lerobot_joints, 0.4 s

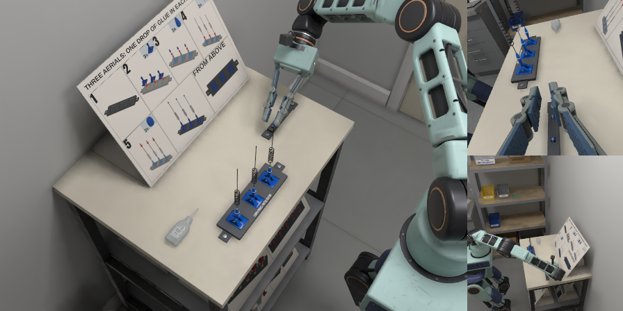R joints 55 72 33 64 11 91 -134, 488 -146 65, -15 85 -50, 99 17 0, 17. Torso joints 390. Base. Camera 111 557 1084, 32 -45 -83, -82 -57 0
{"j1.pos": 54.5, "j2.pos": 72.0, "j3.pos": 33.2, "j4.pos": 64.3, "j5.pos": 10.7, "j6.pos": 91.4, "j7.pos": -133.6, "grip.pos": 12, "t1.pos": 389.6, "forward.pos": 0.0, "left.pos": 0.0, "turn_left.pos": 0.0}

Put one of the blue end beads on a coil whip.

{"j1.pos": 56.9, "j2.pos": 73.9, "j3.pos": 32.5, "j4.pos": 64.4, "j5.pos": 12.3, "j6.pos": 88.5, "j7.pos": -133.2, "grip.pos": 12, "t1.pos": 389.6, "forward.pos": 0.0, "left.pos": -0.1, "turn_left.pos": 0.0}
